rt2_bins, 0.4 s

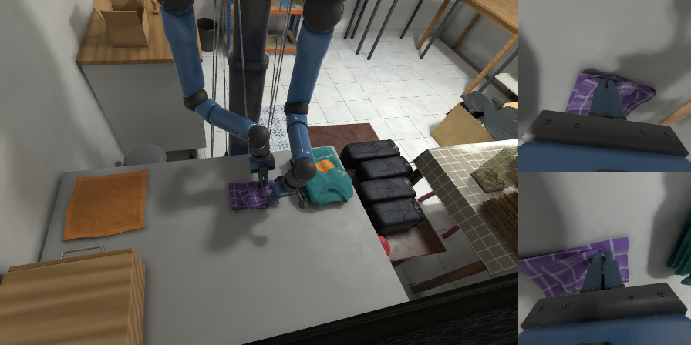R 329 115 31, 20 19 -96, -26 96 13, 8. L 414 146 29, 4 -39 -92, 48 -80 36, 2. Base. Camera 921 42 900, -59 5 -81, -6 99 10

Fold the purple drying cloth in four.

0 123 136 128 131 130 128 235 126 135 127 128 128 128 247 128 128 128
